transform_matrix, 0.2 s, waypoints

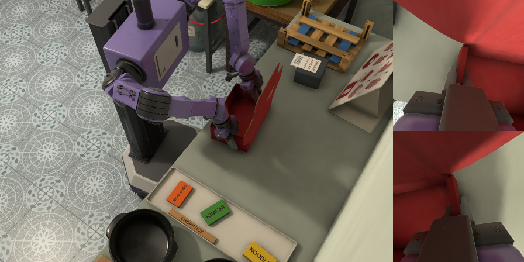R 464 -135 23, 39 -1 -92, -2 -100 0, 14. L 470 105 39, 42 0 -91, -2 -100 0, 14. Base. Camera 777 -924 1387, -29 48 -83, 89 45 -6
right matrix: 0.921 -0.024 0.389 0.464 -0.022 -1.000 -0.010 -0.135 0.389 0.001 -0.921 0.023; gripper: 0.014
left matrix: 0.909 -0.021 0.416 0.470 -0.021 -1.000 -0.005 0.105 0.416 -0.005 -0.909 0.039; gripper: 0.014
base: 0.000 0.000 0.000

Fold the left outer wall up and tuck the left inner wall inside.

right matrix: 0.917 -0.017 0.399 0.468 -0.016 -1.000 -0.006 -0.136 0.399 -0.001 -0.917 0.013; gripper: 0.011
left matrix: 0.914 -0.023 0.405 0.473 -0.022 -1.000 -0.006 0.104 0.405 -0.004 -0.914 0.015; gripper: 0.010
base: 0.000 0.000 -0.001
